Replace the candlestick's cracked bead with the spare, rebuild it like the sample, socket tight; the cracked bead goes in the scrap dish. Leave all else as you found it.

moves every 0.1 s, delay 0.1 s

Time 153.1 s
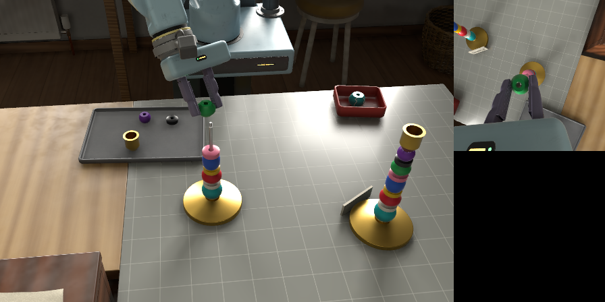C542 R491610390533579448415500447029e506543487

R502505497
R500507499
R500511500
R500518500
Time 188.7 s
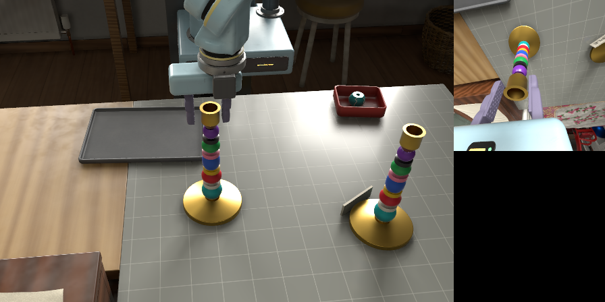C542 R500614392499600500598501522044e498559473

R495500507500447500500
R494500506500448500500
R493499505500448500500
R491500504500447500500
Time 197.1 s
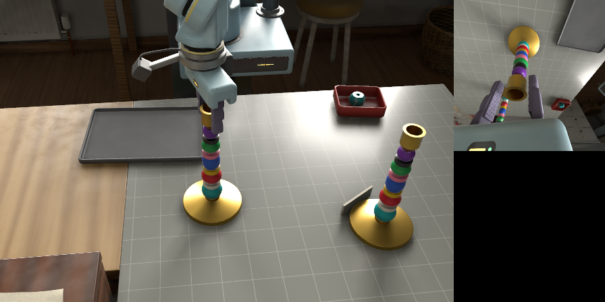C542 R493614395500600500459500591044e484555476

R501500497500500500460
R501500498500500500460
hold
R500500500
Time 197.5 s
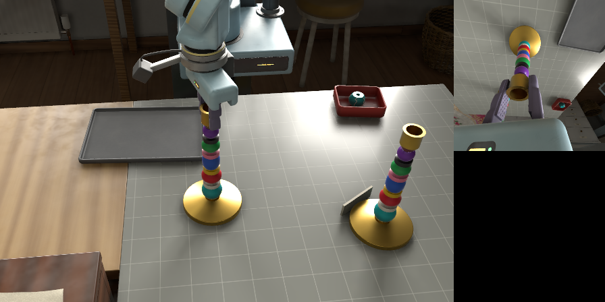C542 R493614394500600500459500591030e485556475

R500500500500503500500
R502500501500521500500
R505501502500541500500
R506501501500550500500
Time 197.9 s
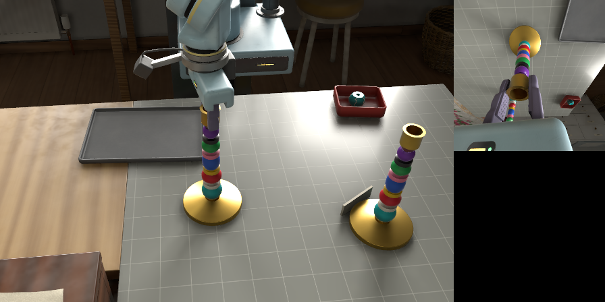C542 R494614394500600500480500598030e486556475

R506501500500552501500
R506501498500553501500
R505501497500553501500
R504501495501553500500
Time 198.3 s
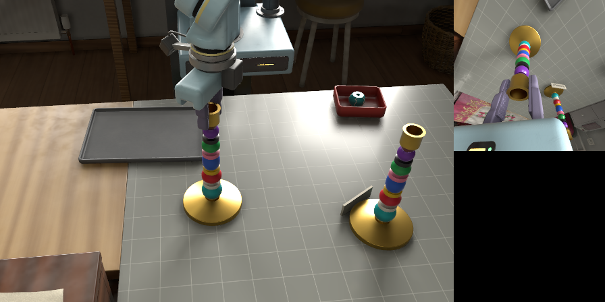C542 R497614394500600500555500583030e491555475

R503501494501554500500
R502501493501556501500
R501502493501555501500
R499502493501555500500
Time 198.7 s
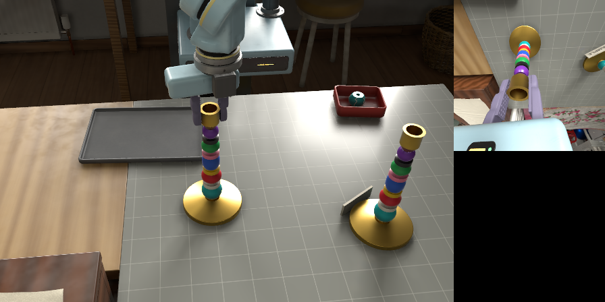C542 R498614391500600500599500516030e496557473

R497502493501555500500
R496502493501556500500
R495502494501554500500
R493502495501555500500
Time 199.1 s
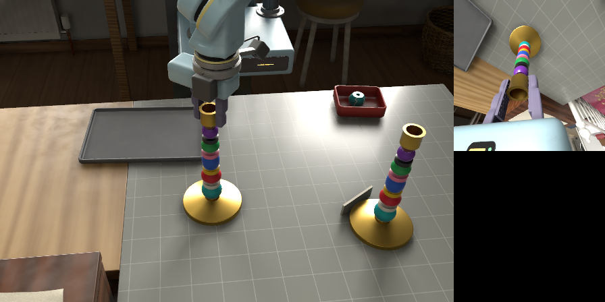C542 R498614389500600500579500438030e500562471

R492502496501556500500
R492502498501556500500
R491502499501555500500
R491502501501554500500
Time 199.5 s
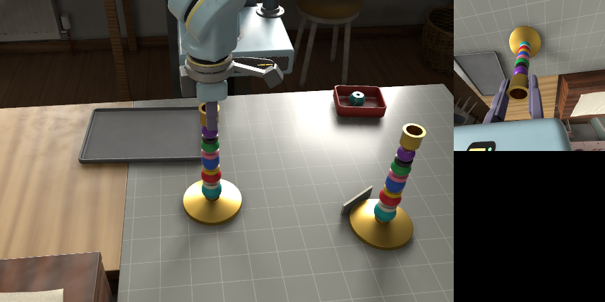C542 R495614387500600500506500400030e502565469

R491502503501555500500
R492502504501556500500
R493502505501555500500
R494502506501556500500
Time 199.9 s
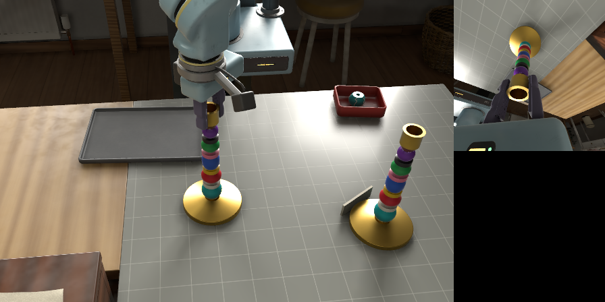C542 R492614388500600500431500428030e505565469

R495502507501556500500
R497502508501555500500
R498502507501544500500
R499502504501522500500
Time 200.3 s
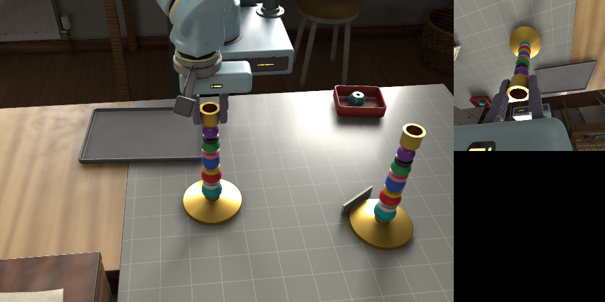C542 R491614391500600500400500502030e510564470

R499502502501506500500
hold
hold
R498502501501499500514
hold
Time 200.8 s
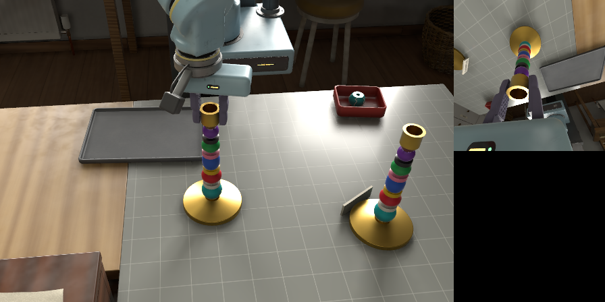C542 R491614391500600500401500514030e512564470

R499501501
hold
R500500498500489500500
R497500495500468500500
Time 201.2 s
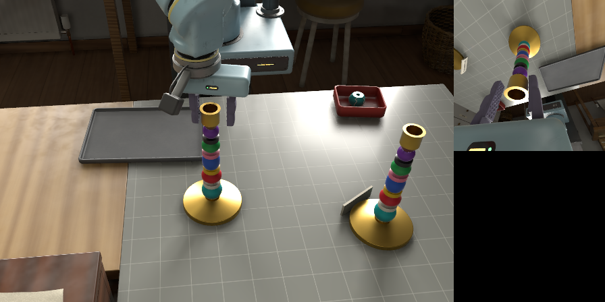C542 R491614391500600500401500513044e511565470

R497499493500451500500
R500499492500445499500
R504500492500445499500
R506501493500445500500
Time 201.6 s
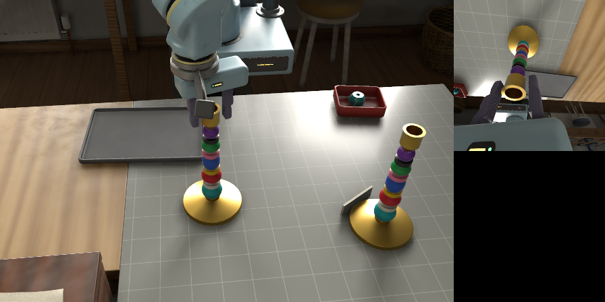C542 R490614389500600500412500452044e506566469

R508500494499445500500
R509500496500444500500
R509500498500445500500
R509500500500445500500
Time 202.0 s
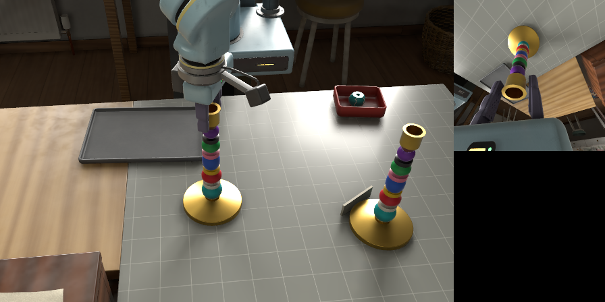C542 R493614386500600500477500403044e502567467

R509499503500445500500
R509500504500446500500
R508500506500444500500
R506500507500445500500
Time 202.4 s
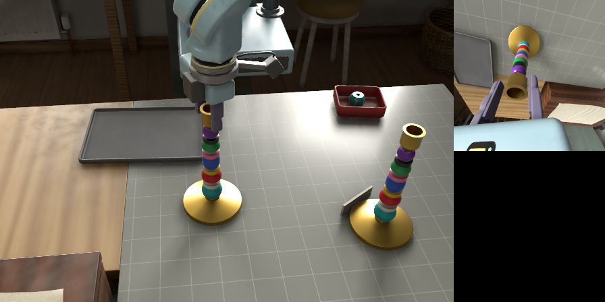C542 R497614387500600500556500417044e501565468

R504500508500446500500
R503500509500445499500
R501500510500444500500
R499499509499446500500
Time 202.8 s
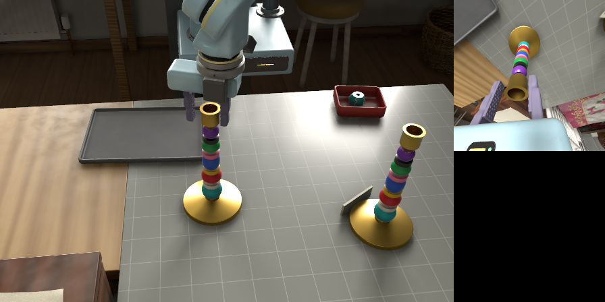C542 R499614390500600500599500487044e499560472

R498499509500445500500
R495500508500445500500
R494501506500445500500
R492499505500447500500
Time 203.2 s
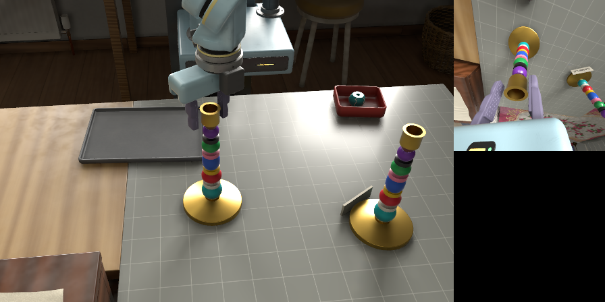C542 R498614394500600500576500564044e494555475

R492499504500448500500
R491500502500448499500
R492500501500455499500
R495500500499474500500
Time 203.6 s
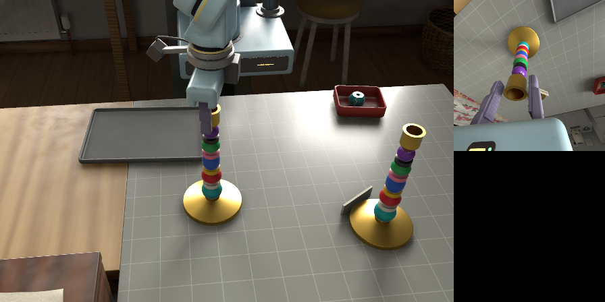C542 R495614396500600501507499600044e488554476

R499500500499492500500
R501500500500499500500
hold
hold
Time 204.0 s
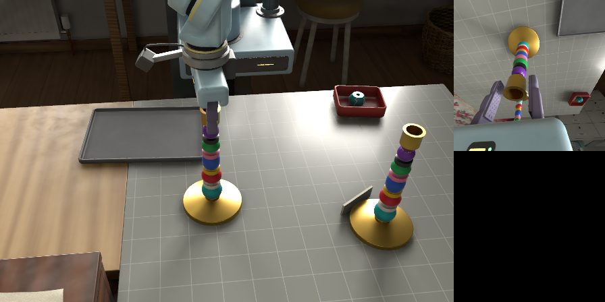C542 R494614396500600500484500599044e486554477

R501500497500500500493
R501501495500500500460
R501501497500500500460
R500500499500500500469
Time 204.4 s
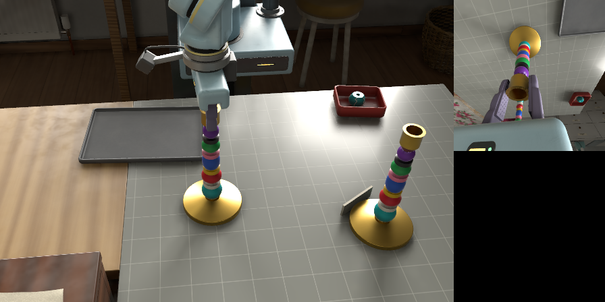C542 R494614395500600500484500599031e487555476

R500500500
R500500500500504500500
R503500500500522500500
R505501500500540500500
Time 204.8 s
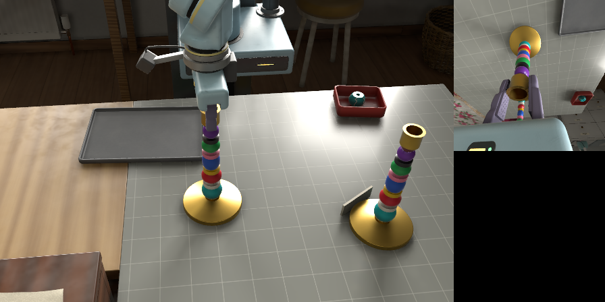C542 R494614395500600500490500600030e487555475

R506501499500550500500
R506501497500552500500
R505501496500553500500
R505502495501553500500
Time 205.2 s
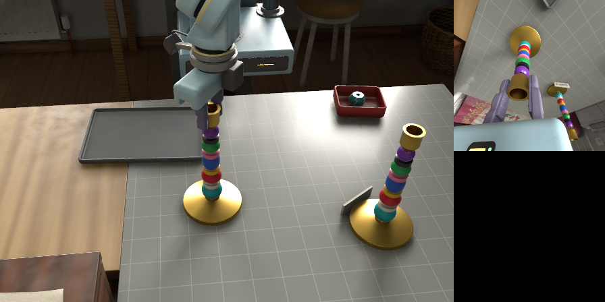C542 R497614394500600500560500580030e492555475

R503502494501554500500
R502502493501555500500
R500502492501556500500
R499502492501556500500
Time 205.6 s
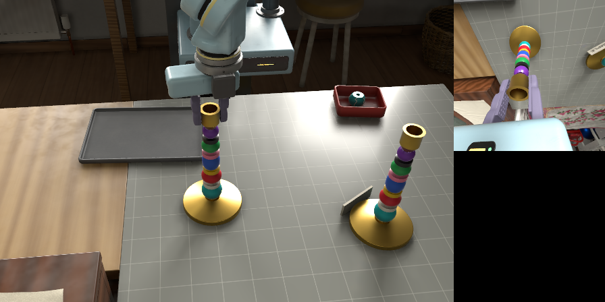C542 R499614391500600500599500510030e497558473

R497502493500556500500
R496503493500556500500
R494503494501556500500
R493503495501557500500
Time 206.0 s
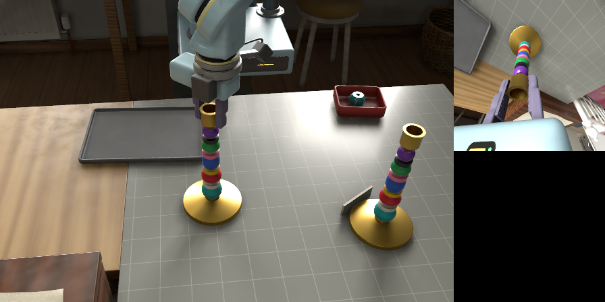C542 R498614388500600500574500433030e501562470

R491503496500556500500
R491503498500556500500
R491503500500556500500
R491503501501556500500
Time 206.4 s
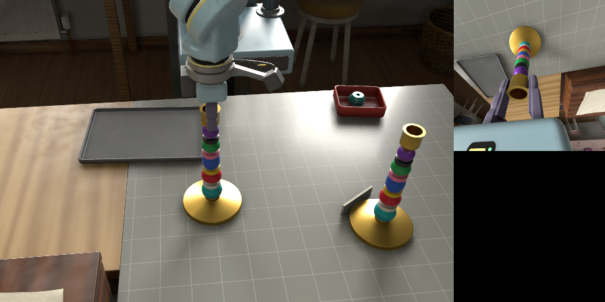C542 R495614387500600500498500400030e503565468

R491503503501555500500
R492503504500553500500
R493504505500552500500
R494504506501549500500
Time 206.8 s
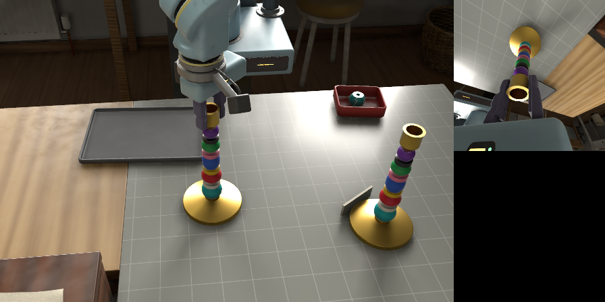C542 R492614388500600500426500433030e506565469

R495504506501548500500
R497504507501547500500
R498504507501546500500
R499504507501546500500
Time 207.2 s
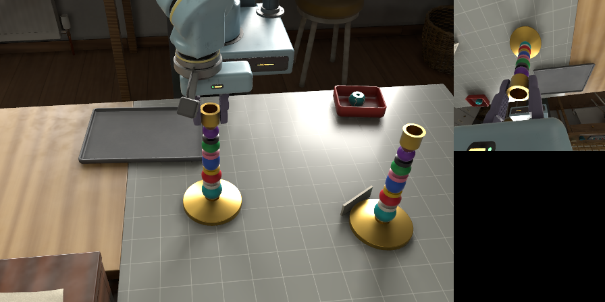C542 R491614391500600499400500498030e510565470

R499504506501537500500
R499503503501519500500
hold
R499503500
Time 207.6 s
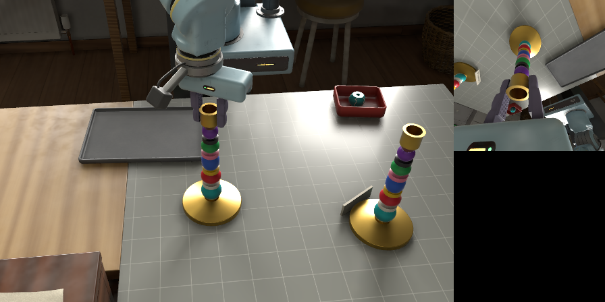C542 R491614392500600500408500538029e514565471

hold
R499503501500500500521
hold
hold
hold
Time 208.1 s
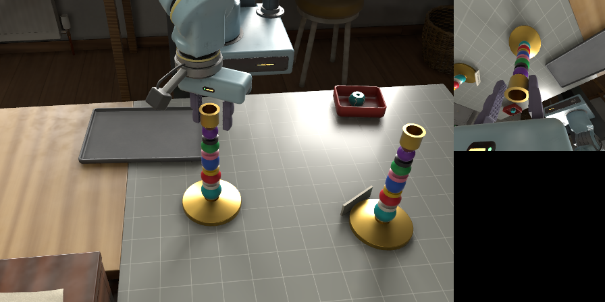C542 R491615392500600500408500539046e515565471

hold
hold
R499495500500500500522
R497486501
R496472507
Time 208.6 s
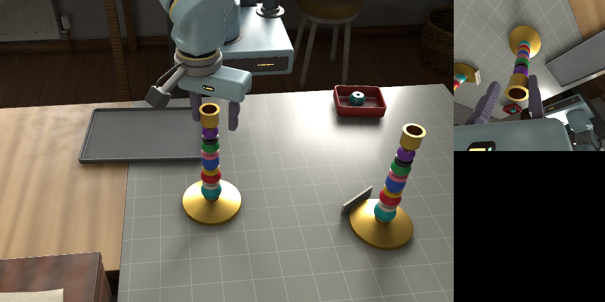C542 R491614392500600500408500539053e514565471

R498458516
R500457529
R500470540e509459537
R500480544e510460540
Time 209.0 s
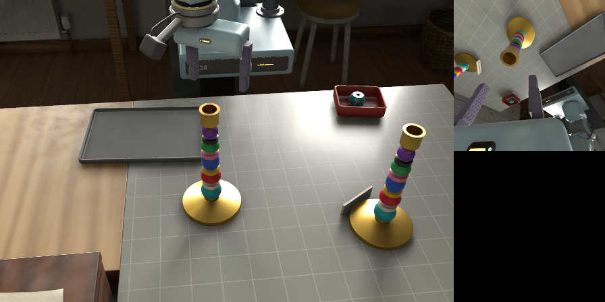C542 R490598402500600499408500539072e514555477

R500487536e508472532
R500493523501500500500e505484520
R500498511
hold
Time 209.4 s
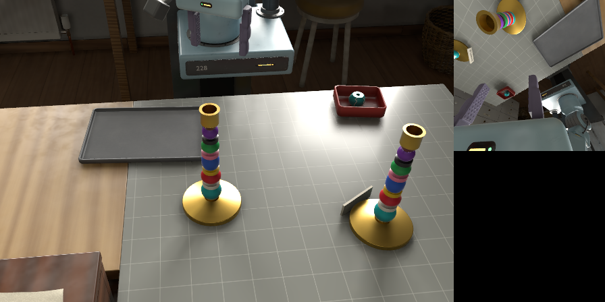C542 R490593415500600500408500539072e518542491

hold
hold
hold
hold
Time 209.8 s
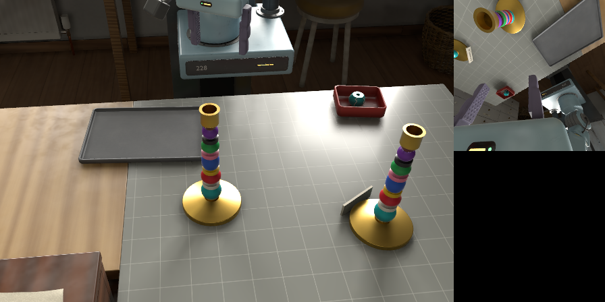C542 R490593415500600500408500539072e518542492

hold
hold
hold
hold
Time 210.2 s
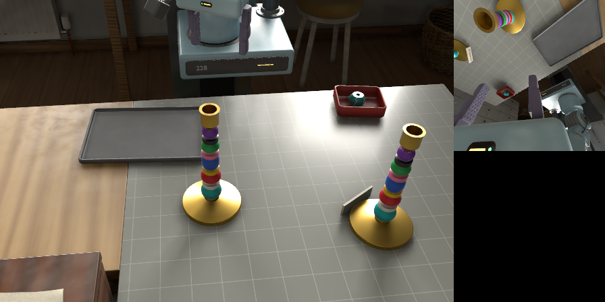C542 R490593415500600500408500539072e518542492

done
